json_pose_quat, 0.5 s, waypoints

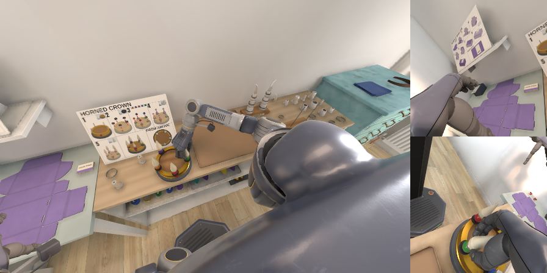R 429 -180 117, 0 0 -100, -30 95 0, 21, tips 13 27 124, 23 63 124, 7 62 125, -10 43 56, -22 42 51. L 400 329 264, 54 17 -83, -79 -24 -56, 96, tips 15 12 123, 21 -106 124, 4 -106 125, -13 -107 122, -28 -104 102. Base. Head -37 52. Camera 93 -46 696, 50 -37 -78, -60 -80 0
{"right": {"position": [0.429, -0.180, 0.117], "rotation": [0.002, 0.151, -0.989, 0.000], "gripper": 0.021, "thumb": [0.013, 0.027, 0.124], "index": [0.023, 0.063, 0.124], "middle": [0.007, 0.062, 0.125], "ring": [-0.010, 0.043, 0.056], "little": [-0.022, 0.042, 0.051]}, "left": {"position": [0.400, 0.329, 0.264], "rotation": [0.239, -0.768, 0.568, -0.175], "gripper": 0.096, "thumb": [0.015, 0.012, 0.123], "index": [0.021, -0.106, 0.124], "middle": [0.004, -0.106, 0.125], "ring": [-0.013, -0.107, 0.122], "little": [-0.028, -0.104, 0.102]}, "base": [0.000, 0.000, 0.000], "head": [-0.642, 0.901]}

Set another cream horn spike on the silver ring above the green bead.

{"right": {"position": [0.429, -0.181, 0.116], "rotation": [0.001, -0.347, -0.938, 0.001], "gripper": 0.005, "thumb": [0.016, 0.040, 0.121], "index": [0.023, 0.058, 0.123], "middle": [0.006, 0.054, 0.122], "little": [-0.021, 0.041, 0.052]}}
